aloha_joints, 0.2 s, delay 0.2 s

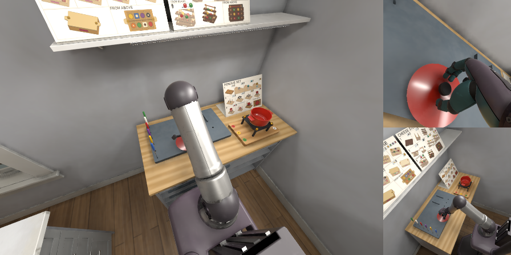R joints -5 48 -17 115 -27 -22 33, 536 -54 65, 0 0 -100, 99 -11 0, 48, tips 16 15 125, 24 78 125, 6 78 125, -10 40 66, -21 39 60. Torso joints 810. Base. Camera 15 123 832, 60 -26 -76, -39 -92 0
[-0.095, 0.840, -0.291, 2.008, -0.472, -0.381, 0.578, 0.50, 0.016, 0.015, 0.125, 0.024, 0.078, 0.125, 0.006, 0.078, 0.125, -0.010, 0.040, 0.066, -0.021, 0.039, 0.060, 0.810, 0.000, 0.000, 0.000]

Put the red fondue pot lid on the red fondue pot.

[-0.102, 0.861, -0.298, 2.005, -0.457, -0.397, 0.573, 0.36, 0.015, 0.021, 0.125, 0.024, 0.070, 0.125, 0.006, 0.070, 0.125, -0.010, 0.040, 0.066, -0.021, 0.039, 0.060, 0.810, 0.000, 0.000, 0.000]
